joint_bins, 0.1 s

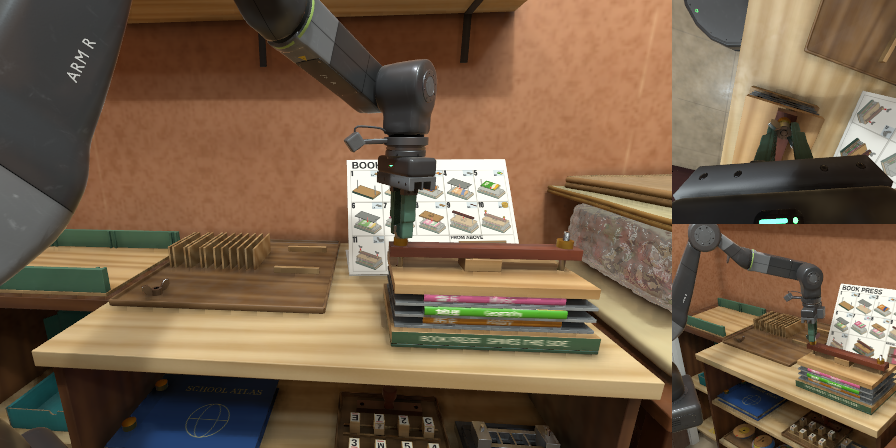R joints 7 39 71 0 71 33, 602 -131 970, 0 0 -100, 64 77 0, 20. Torso joints 412. Base. Camera 73 -326 1118, 83 51 -24, 52 -85 0

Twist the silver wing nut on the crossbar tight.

128 128 128 128 128 128 97 128 128 128 128
